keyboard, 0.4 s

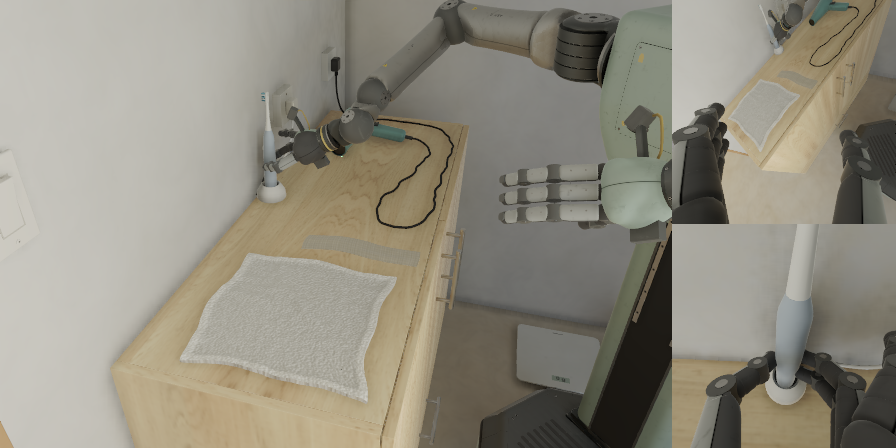R -156 562 1163, -85 48 22, 21 -7 98, 20, tips 0 -15 143, 23 103 128, 0 23 144, -23 19 144. L 270 350 586, -53 56 63, 84 43 32, 126, tips 0 76 145, 23 -74 147, 0 -74 147, -23 -74 147. Camera 655, 0 53 85, 100 0 0

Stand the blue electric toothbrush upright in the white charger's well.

R> f5 s1 x15 L> d1 s1
